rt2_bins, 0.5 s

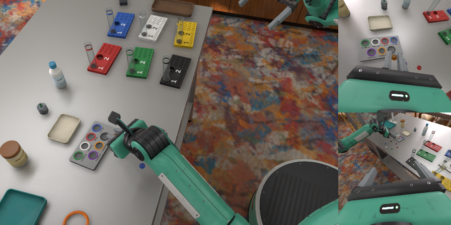R 525 -100 1135, 45 73 -52, 87 -49 6, 110. L 792 320 909, 74 -24 -63, -30 -95 2, 17. Camera 442 692 1692, 24 -53 -81, -91 -42 0

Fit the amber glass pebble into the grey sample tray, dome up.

0 128 128 128 128 128 128 0 159 149 109 128 127 133 230
